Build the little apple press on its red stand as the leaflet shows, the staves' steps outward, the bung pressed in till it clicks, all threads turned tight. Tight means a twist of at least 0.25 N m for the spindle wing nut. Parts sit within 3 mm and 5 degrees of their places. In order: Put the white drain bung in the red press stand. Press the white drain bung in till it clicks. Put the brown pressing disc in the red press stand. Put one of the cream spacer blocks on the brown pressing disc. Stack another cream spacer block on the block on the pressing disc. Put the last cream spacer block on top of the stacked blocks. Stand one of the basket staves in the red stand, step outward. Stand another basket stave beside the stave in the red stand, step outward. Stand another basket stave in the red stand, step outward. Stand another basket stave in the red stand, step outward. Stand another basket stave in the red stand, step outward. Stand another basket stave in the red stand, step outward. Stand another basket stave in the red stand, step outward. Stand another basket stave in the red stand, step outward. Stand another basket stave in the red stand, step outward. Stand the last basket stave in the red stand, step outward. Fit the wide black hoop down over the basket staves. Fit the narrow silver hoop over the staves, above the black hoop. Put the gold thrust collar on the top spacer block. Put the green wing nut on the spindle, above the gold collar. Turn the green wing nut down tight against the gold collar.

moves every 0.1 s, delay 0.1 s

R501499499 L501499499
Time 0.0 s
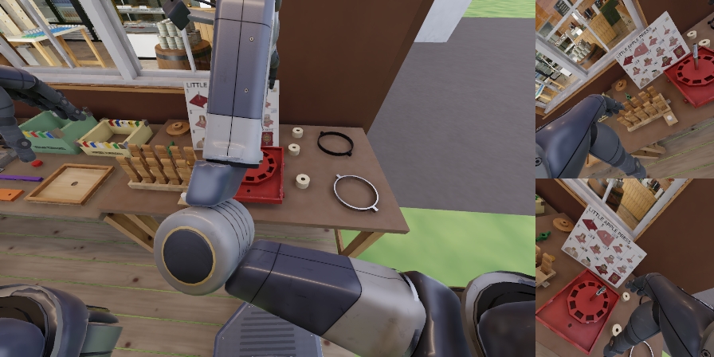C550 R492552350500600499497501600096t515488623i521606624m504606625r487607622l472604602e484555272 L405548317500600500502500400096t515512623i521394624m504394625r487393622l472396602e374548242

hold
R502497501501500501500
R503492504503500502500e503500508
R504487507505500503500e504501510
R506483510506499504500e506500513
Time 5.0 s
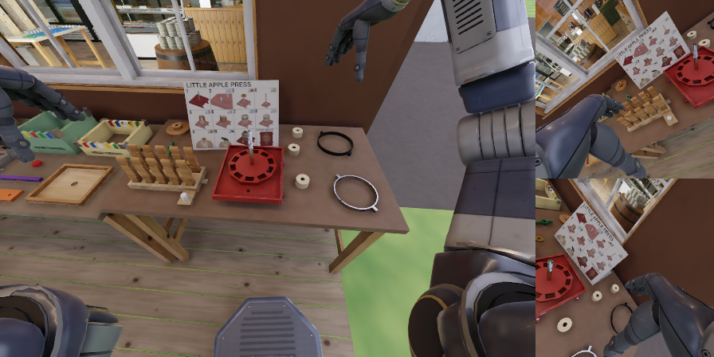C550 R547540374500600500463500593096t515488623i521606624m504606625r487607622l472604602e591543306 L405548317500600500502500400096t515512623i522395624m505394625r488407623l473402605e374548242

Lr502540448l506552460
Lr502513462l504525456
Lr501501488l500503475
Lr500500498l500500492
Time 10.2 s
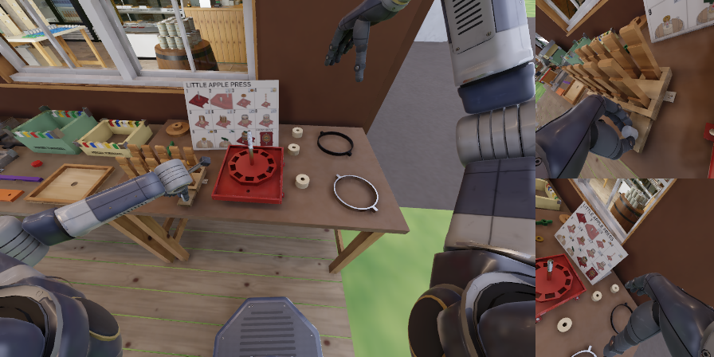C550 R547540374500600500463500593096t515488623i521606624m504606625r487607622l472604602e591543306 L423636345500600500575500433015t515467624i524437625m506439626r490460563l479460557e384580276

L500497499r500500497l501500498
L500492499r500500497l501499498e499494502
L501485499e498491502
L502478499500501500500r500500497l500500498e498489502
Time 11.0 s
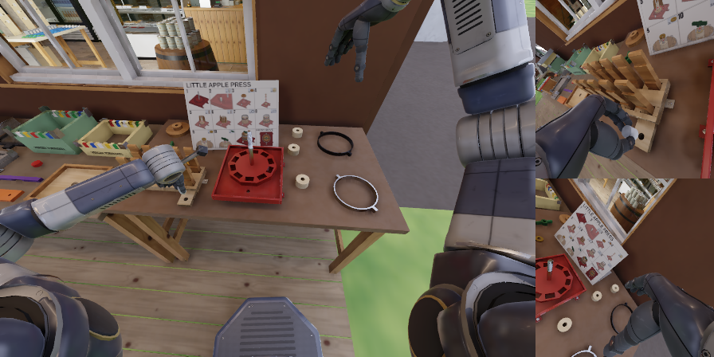C550 R547540374500600500463500593096t515488623i521606624m504606625r487607622l472604602e591543306 L426622345500600500565500424015t515468624i524437625m506439625r491459558l479460553e382571275

L519484500500524500500r499499499l500499499
L522490499500528500500
L523493499500529500500e495495492
L523494500500530499500t501488497r500499499l500499499e496494493
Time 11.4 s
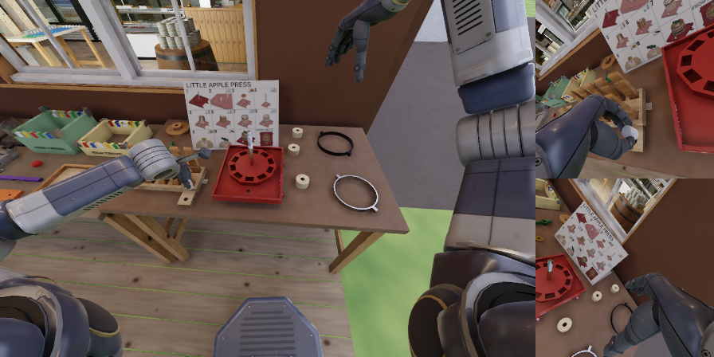C550 R547540374500600500463500593096t515488623i521606624m504606625r487607622l472604602e591543306 L435616345499600500530500405015t515468624i524437625m506439625r490459557l478459552e380568272

L524494500500530499500t501486496i499507498m499508497
L524494499500530500500t501485496i499508498m499509497r500499499
L524494499500530500500t501483494i499509497
L523494500500530499500m500509496r500499500e501499502
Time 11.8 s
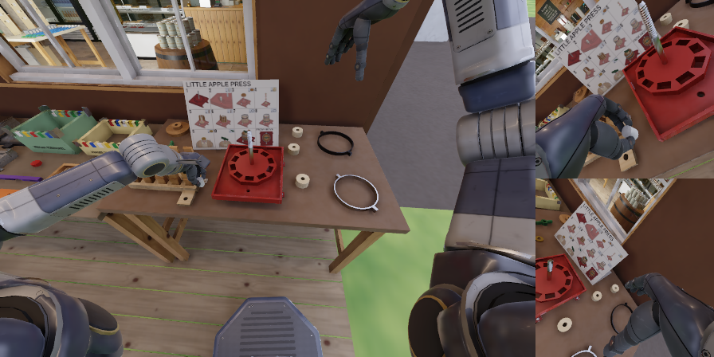C550 R547539374500600500463500593096t515488623i521606624m504606625r487607622l472604602e591543306 L446613345499600500483500401014t515468624i524438625m506440626r490458556l478458551e379567271

L523494500500530499500t501485496i499507498m500508497e502497505
L523494499500530500500t501484495m500508496
L524494499501530500500t501485496m500508497
L524494500501530500500t501488496i499506498m500506497
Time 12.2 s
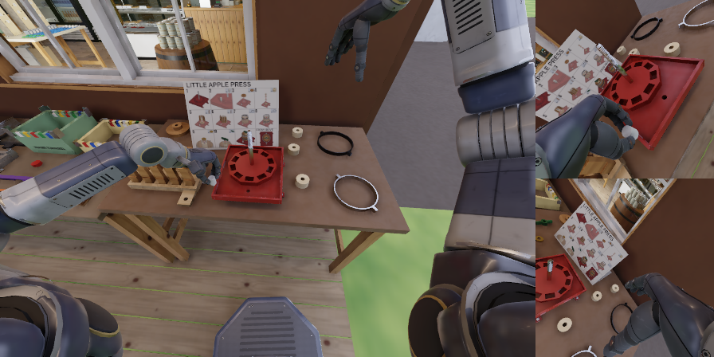C550 R547540374500600500463500593096t515488623i521606624m504606625r487607622l472604602e591543306 L457611346500600500441500419014t515468625i524438625m506440626r490457556l478458551e381568275

L524494500500531500500
L524494499500531500500t501487496m500507497
L524494499500530500500t501485496i498507498m500508497e517506524
L523494499500530500500t501483495e519501526
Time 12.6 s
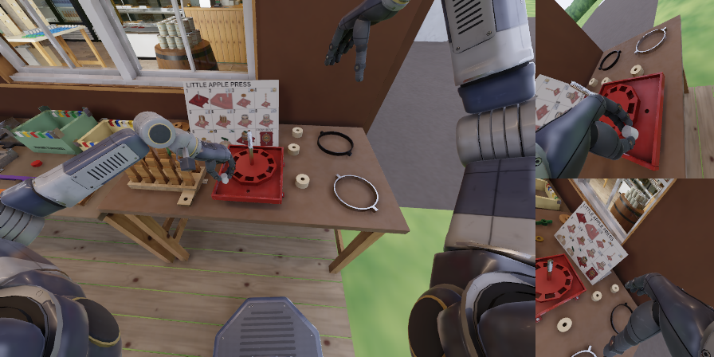C550 R547540374500600500463500593096t515488623i521606624m504606625r487607622l472604602e591543306 L467609346500600500411500455015t516468624i524438625m506439625r490457556l478458551e387571284

L523494500500530500500i498508497m499509496
L523495500500530500500
L522500499500527500500
L519506499501524500500
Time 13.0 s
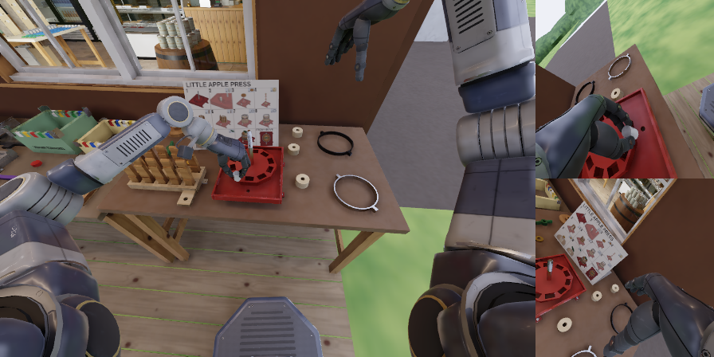C550 R547540374500600500463500593096t515488623i521606624m504606625r487607622l472604602e591543306 L477607346500600499400500498014t516468625i523438625m506440625r490457556l478458551e398572296

L514513499501519500500t501486495i499507498m500507497e519503515
L510519499500513500500t501487496i499506498e515506510
L505521499500507500500t500488497m500506498e510511505
L502521499500503500500e505511501
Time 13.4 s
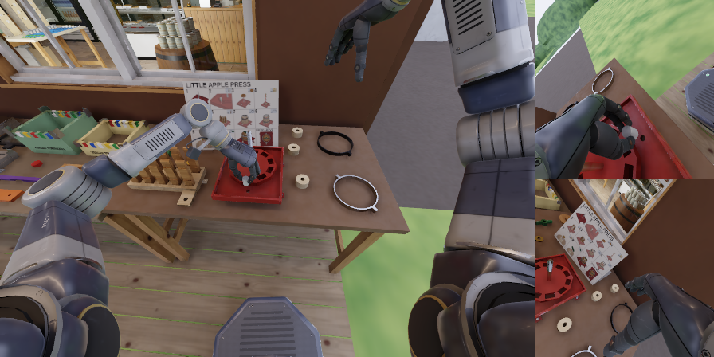C550 R547540374500600500463500593096t515488623i521606624m504606625r487607622l472604602e591543306 L482615346500600500402501519015t515468625i523438625m506440625r490457556l478458551e404575300

L500515499
L500509499
L500504499
hold
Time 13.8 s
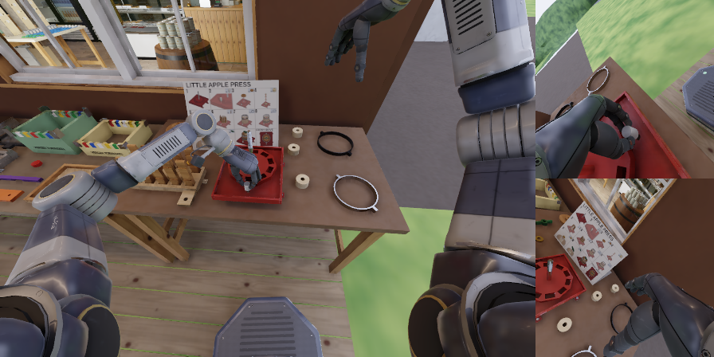C550 R547540374500600500463500593096t515488623i521606624m504606625r487607622l472604602e591543306 L483620346500600500402500520015t515468625i523438625m506439626r490457556l478458551e405578300

hold
L500500500500500501500
L500501501500500503500
L500503501499500504500
L500504501499500504500
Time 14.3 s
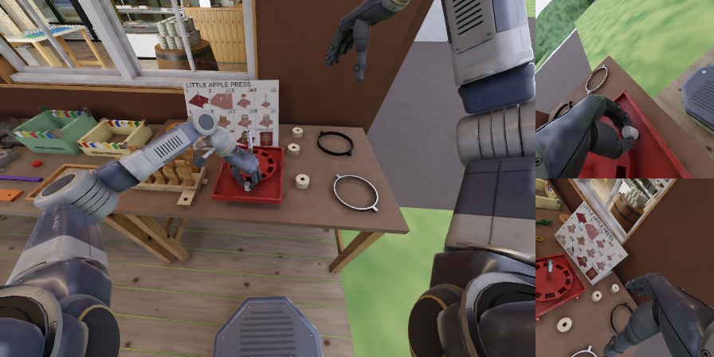C550 R547540374500600500463500593096t515488623i521606624m504606625r487607622l472604602e591543306 L483621347498600499402498520015t515468625i523438625m506439626r490457556l478458551e406577301

L501504500500500503500
L500504499
L499504499
L499505499
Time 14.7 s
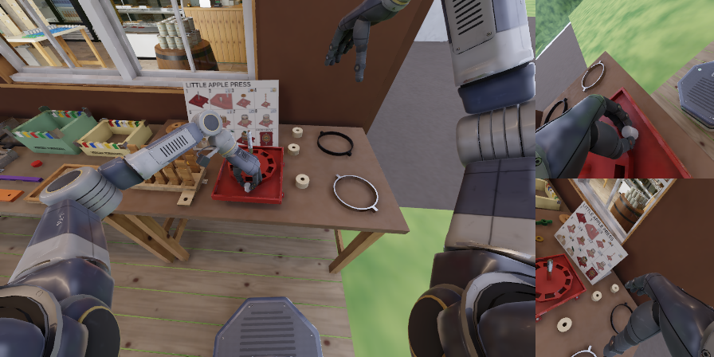C550 R547540374500600500463500593096t515488623i521606624m504606625r487607622l472604602e591543306 L483623347494600499402495520015t515468625i523438625m506439626r490457556l478458551e407577302

L500505499t501486495m500507497
L500505499t501484495i499507498m500508497
Lt501483494i499508498
L499504499
